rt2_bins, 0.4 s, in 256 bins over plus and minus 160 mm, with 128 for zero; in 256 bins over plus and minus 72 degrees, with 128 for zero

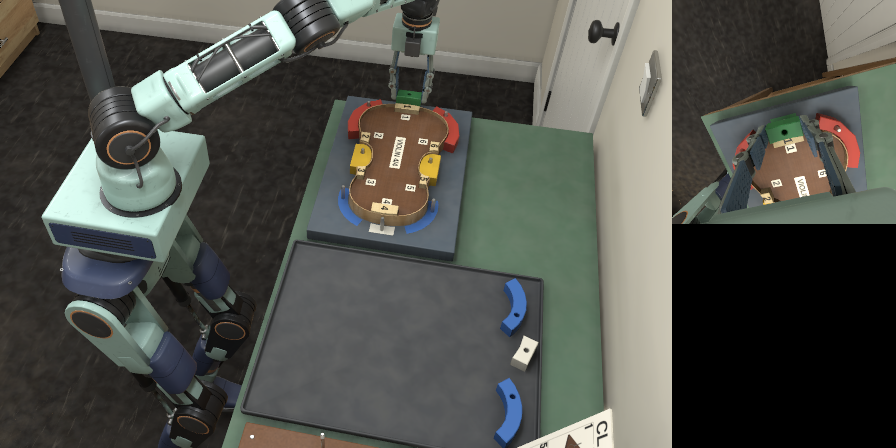R 470 497 91, 0 -1 -100, 100 0 0, 55. Base. Camera 578 -859 1150, -14 65 -75, 98 20 0

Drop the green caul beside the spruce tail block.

0 128 128 121 128 128 128 173 128 128 128
